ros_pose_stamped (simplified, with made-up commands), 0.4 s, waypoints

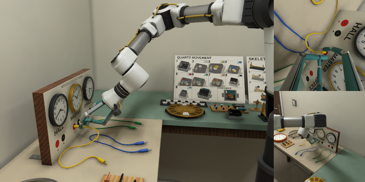R 634 -237 59, 70 -8 -71, 71 -8 70, 33, tips 0 28 181, 18 10 199, -17 10 199. Camera 405 567 433, 3 -96 -27, -100 -3 0
pose: {position: {x: 0.6338, y: -0.2371, z: 0.0586}, orientation: {x: 0.691, y: 0.616, z: 0.254, w: 0.281}}
gripper: {position: 0.0325}
thumb: {thumb_x: 0.0000, thumb_y: 0.0278, thumb_z: 0.1808}
index: {index_x: 0.0176, index_y: 0.0104, index_z: 0.1992}
middle: {middle_x: -0.0170, middle_y: 0.0100, middle_z: 0.1991}

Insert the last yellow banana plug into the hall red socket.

pose: {position: {x: 0.5821, y: -0.2089, z: 0.0963}, orientation: {x: 0.799, y: 0.564, z: 0.124, w: 0.171}}
gripper: {position: 0.0328}
thumb: {thumb_x: 0.0000, thumb_y: 0.0281, thumb_z: 0.1810}
index: {index_x: 0.0175, index_y: 0.0102, index_z: 0.1992}
middle: {middle_x: -0.0169, middle_y: 0.0100, middle_z: 0.1992}
